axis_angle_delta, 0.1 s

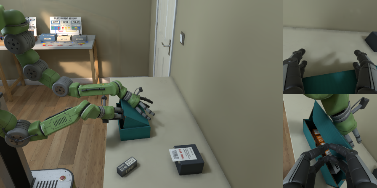R 594 -8 918, 62 57 -54, 78 -42 46, 0, tips 19 -8 146, 18 5 145, -18 7 145, -18 -6 146. L 776 60 893, 82 -14 -55, -10 -99 10, 126, tips 18 73 147, 18 -73 146, -18 -73 147, -18 74 146. Base. Camera 599 -956 1604, 10 86 -50, 99 -11 2

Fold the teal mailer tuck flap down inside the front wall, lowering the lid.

right position: -0.1 0.1 0.1; rotation: 0.09 -0.95 0.29 0.2; thumb: 0.0 0.2 -0.2; index: 0.0 -0.1 -0.1; middle: 0.0 -0.1 -0.1; ring: 0.0 0.4 -0.2
left position: -0.2 0.1 -0.3; rotation: 0.07 -1.00 0.00 5.4; thumb: 0.0 0.0 0.0; index: 0.0 0.1 0.0; middle: 0.0 -0.1 0.0; ring: 0.0 -0.1 0.1
base: 0.0 0.0 0.0
